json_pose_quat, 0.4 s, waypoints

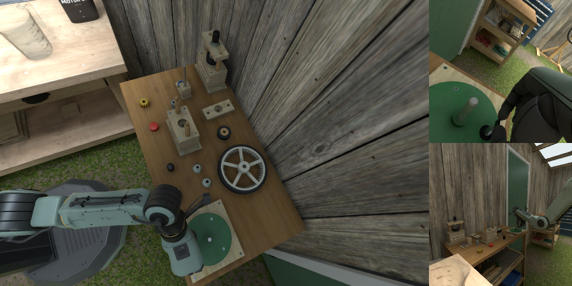R 610 -354 859, 4 -1 -100, -14 -99 0, 4, tips 22 38 129, 24 69 131, 8 53 85, -13 49 75. Camera 634 -290 1563, 25 29 -92, 89 -44 11
{"arm": {"position": [0.610, -0.354, 0.859], "rotation": [0.003, 0.997, -0.068, 0.018], "gripper": 0.004, "thumb": [0.022, 0.038, 0.129], "index": [0.024, 0.069, 0.131], "middle": [0.008, 0.053, 0.085], "ring": [-0.013, 0.049, 0.075]}}

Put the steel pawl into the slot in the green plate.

{"arm": {"position": [0.609, -0.355, 0.849], "rotation": [0.003, 0.997, -0.073, 0.014], "gripper": 0.001, "thumb": [0.022, 0.040, 0.128], "index": [0.024, 0.067, 0.130], "ring": [-0.013, 0.049, 0.076]}}
